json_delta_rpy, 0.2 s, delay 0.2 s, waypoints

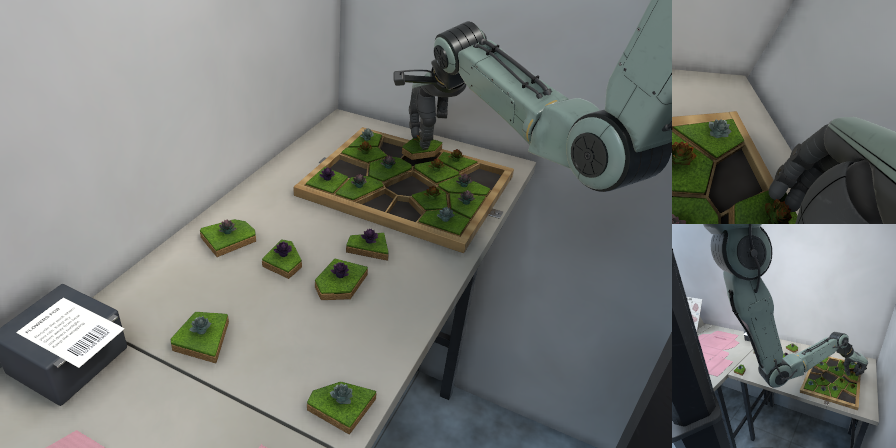R 619 -3 68, 0 0 -100, 93 -36 0, 26, tips 19 34 149, 31 79 150, 9 79 150, -13 51 70. Base. Camera -337 622 671, 73 -33 -59, -40 -92 2

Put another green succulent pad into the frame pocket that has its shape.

{"arm": {"position": {"x": -0.4, "y": 0.1, "z": -0.1}, "rotation": {"roll": 0.0, "pitch": 0.0, "yaw": 1.3}, "grip": 0.11, "thumb": {"thumb_x": -0.2, "thumb_y": 6.0, "thumb_z": -1.2}, "index": {"index_x": -0.3, "index_y": -2.3, "index_z": -0.5}, "middle": {"middle_x": -0.1, "middle_y": -3.8, "middle_z": -1.1}, "ring": {"ring_x": 0.0, "ring_y": 0.2, "ring_z": 0.2}}, "base": {"forward": 0.6, "left": 0.0, "turn_left": 0.0}}
